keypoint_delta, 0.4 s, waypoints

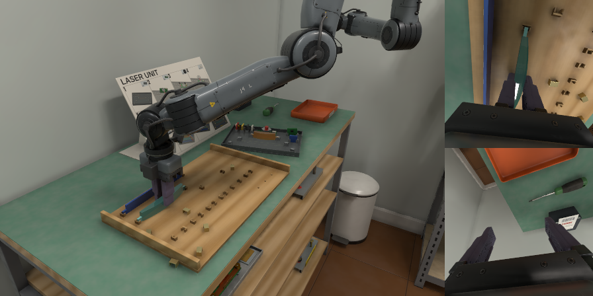R 386 296 1473, -36 88 31, -65 0 -76, 94. L -149 468 673, 0 100 0, 84 0 -55, 18. Base. Camera 499, 0 44 90, 100 0 0

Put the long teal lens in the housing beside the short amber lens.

L500479501485500510515500490 B500500500
